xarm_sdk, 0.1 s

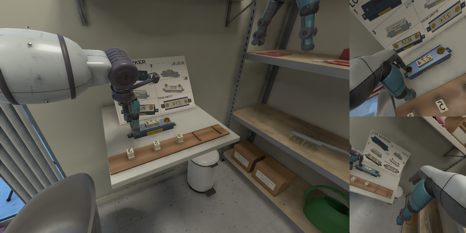R 593 -407 371, 0 0 -100, 100 0 0, 119, tips 21 -14 152, 30 130 154, 6 130 155. L 776 -18 62, -21 -3 -98, -97 -14 21, 52, tips 21 -10 153, 21 -111 154, 9 -54 92. Camera 266 -27 397, 82 -26 -51, -30 -96 0
right.set_servo_cartesian([593.4, -407.1, 371.1, 180.0, 0.0, 89.9])
right.set_gripper_position(850)
right.move_thumb(21.3, -13.6, 151.9)
right.move_index(29.9, 129.6, 153.6)
right.move_middle(5.7, 130.2, 154.5)
left.set_servo_cartesian([775.8, -17.9, 62.5, 167.7, 0.3, -81.7])
left.set_gripper_position(373)
left.move_thumb(21.3, -10.0, 153.3)
left.move_index(20.7, -110.8, 154.4)
left.move_middle(8.6, -54.5, 92.4)

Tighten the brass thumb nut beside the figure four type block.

right.set_servo_cartesian([593.0, -407.2, 371.3, 180.0, 0.0, 89.9])
left.set_servo_cartesian([777.3, -19.6, 62.6, 167.8, 0.2, -81.8])
left.set_gripper_position(360)
left.move_thumb(21.4, -9.9, 153.3)
left.move_index(21.8, -106.4, 154.3)
left.move_middle(8.7, -54.5, 92.5)
